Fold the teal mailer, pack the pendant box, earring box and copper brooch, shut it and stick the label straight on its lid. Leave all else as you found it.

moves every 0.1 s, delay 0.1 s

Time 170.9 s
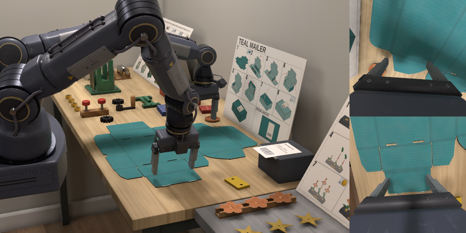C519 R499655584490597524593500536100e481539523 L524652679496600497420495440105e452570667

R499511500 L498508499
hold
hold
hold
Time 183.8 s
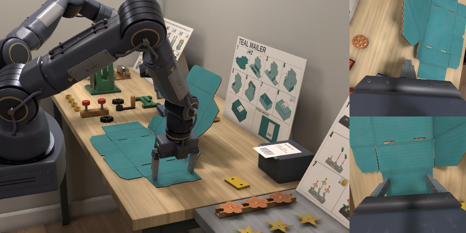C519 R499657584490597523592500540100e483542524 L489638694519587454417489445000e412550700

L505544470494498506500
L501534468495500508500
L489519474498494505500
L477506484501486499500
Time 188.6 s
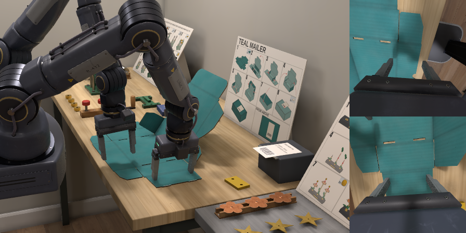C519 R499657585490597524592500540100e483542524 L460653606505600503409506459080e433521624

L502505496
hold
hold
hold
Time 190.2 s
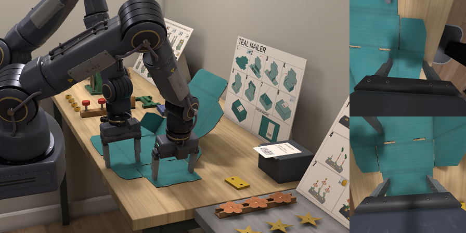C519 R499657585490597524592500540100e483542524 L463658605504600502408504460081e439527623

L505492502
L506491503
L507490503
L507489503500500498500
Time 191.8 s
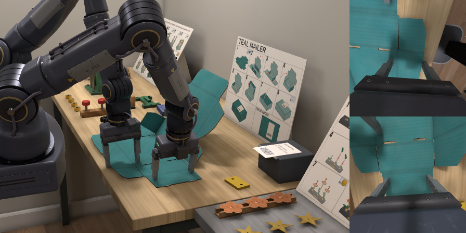C519 R499657585490597524592500539100e483542524 L463658605504600502408504460081e439527623

L504493502
L505490502
L506488503
L507486503499500498500
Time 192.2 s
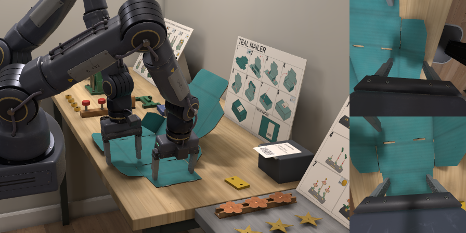C519 R499657585490597524592500539100e483542524 L463655605504600502408504461081e437525624

L509484504498500497500
L511483505497500497500
L513485506496499497500
L515487507496500496500
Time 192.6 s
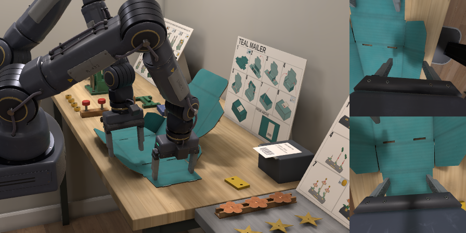C519 R499657585490597524592500539100e483542524 L466649606506600498408505460081e434522630

L516489507497500496500
L517490508499500495500
L519492509502499493500
L520494509505499491500
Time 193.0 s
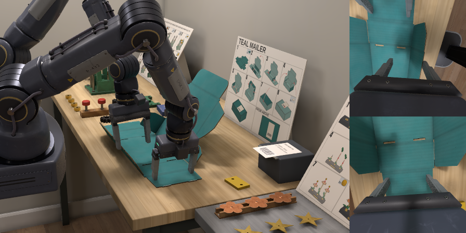C519 R499657585490597524592500539100e483542524 L471644609511599494409508460081e432520637

L519496508506499491500
L518498508506499491500
L518501508505499492500
L516503507504499493500
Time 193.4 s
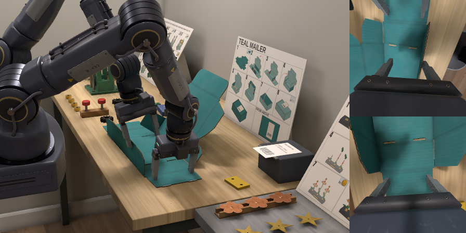C519 R499657585490597524592500539100e483542524 L479643612522597502411521460080e430518630

L515505507503500495500
L513507506
L510507505
L506505503
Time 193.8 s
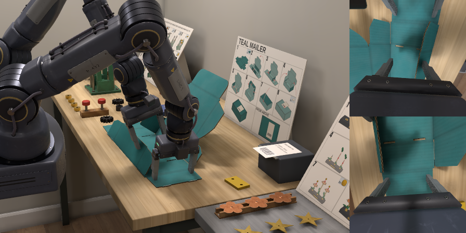C519 R499657585490597524592500539100e483542524 L484645614527596505412526460080e432520625

L503503502500500499500
L500501501
L494496498
L487493495500500500500
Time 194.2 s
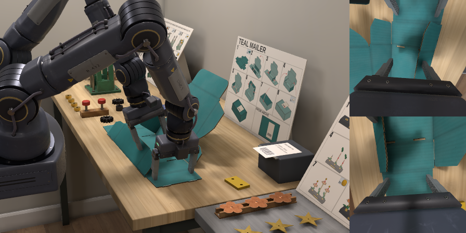C519 R499657585490597524592500539100e483542524 L485645614527596504412527460080e433521626

L482493492499500503500
L481496492496501507500
L482499492494501509500
L482501492494501509500
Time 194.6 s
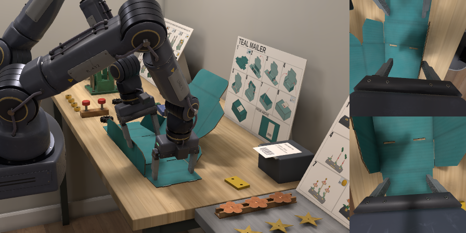C519 R499657585490597524592500539100e483542524 L478643611521598501411519460080e430518629

L482504492495501508500
L483505494495501507500
L482496504
L480486514500500502500
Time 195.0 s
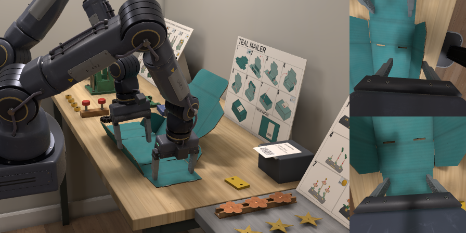C519 R499657585490597524592500539100e483542524 L470644609510599493409506460080e432520637

L487488512
L495496505
hold
hold
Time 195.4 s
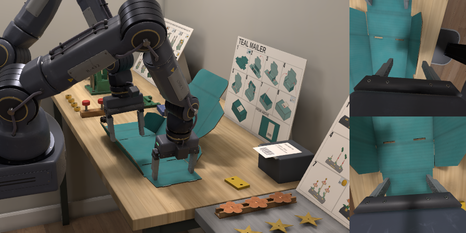C519 R499657585490597524592500539100e483542524 L466640613509599494409506460080e427516642

L487498520500491497460
L474496541499483495460
L468494549499480494460
L467495551499479494500
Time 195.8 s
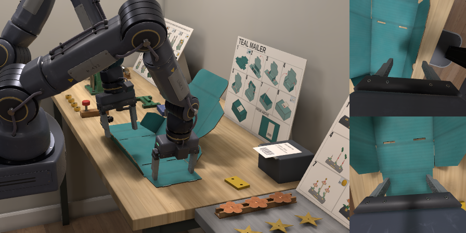C519 R499657585490597524592500539100e483542524 L459639624515599495417510446080e421513644

L467497551498477493460
L468500550497475492460
L469504549495471491460
L470507548493469490460
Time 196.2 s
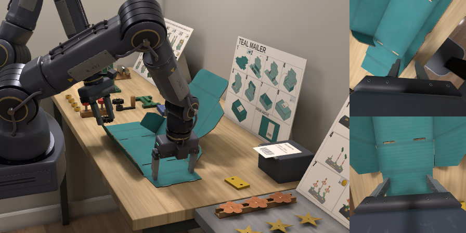C519 R499657585490597524592500539100e483542524 L445639646527596498442514420039e409507648

L470510549492467490500
L472514546493469490500
L485526527496478492500
L499536506498488494500
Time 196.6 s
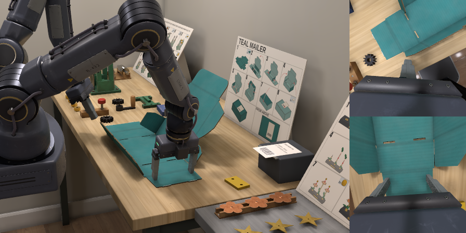C519 R499657585490597524592500539100e483542524 L433644666542591503487509401000e407511662

L516529486500496496500
L525517477
L529508486495501499500
L529502501490501499500
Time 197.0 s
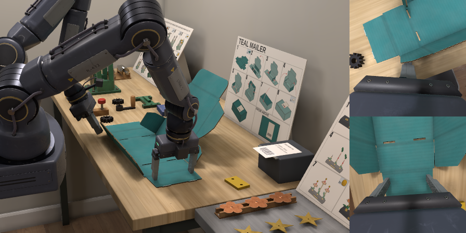C519 R499657585490597524592500539100e483542524 L440655660545589504493508401000e431527663

L528496508490501500500
L529492502492502502500
L528490491494503509500
L525490484496504516500
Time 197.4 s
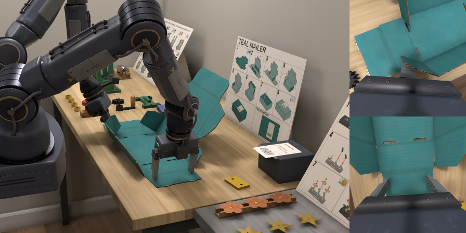C519 R499657585490597524592500539100e483542524 L452654662543590491491494401000e422524671

L520494481500505521500
L515498479502504523500
L509502474504503521500
L502505473507502516500
